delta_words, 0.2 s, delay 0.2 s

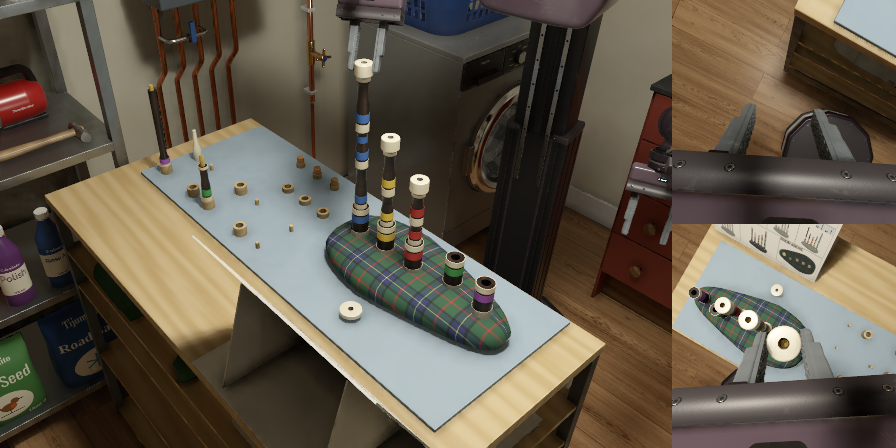R 46 472 1085, -13 88 -46, -96 0 27, 32. L 573 763 983, -16 94 -30, -89 0 47, 56. Base. Camera 903, 0 60 80, 100 0 0

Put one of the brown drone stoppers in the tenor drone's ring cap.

R right 0 tipaway 0 open 24 L up 1
